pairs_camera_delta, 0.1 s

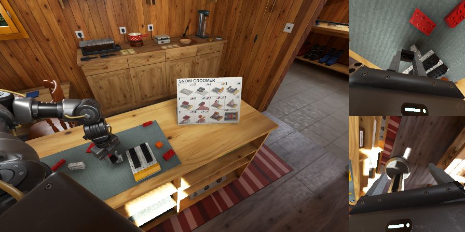R 462 140 307, 0 74 67, 88 31 -35, 110. L -301 204 694, 0 74 67, 51 -57 64, 30. Base. Head 28 42. Camera 690, 0 -74 -67

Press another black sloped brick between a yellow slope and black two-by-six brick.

R: position x=+0 y=+0 z=+1 rotation rx=+0.0 ry=-0.1 rz=+0.0 | L: position x=+70 y=+11 z=-12 rotation rx=+0.0 ry=+12.3 rz=+11.0 grip=-10 | base forward=+0 left=+0 turn_left=+0.0 | head pan=-0.1 tilt=+0.0
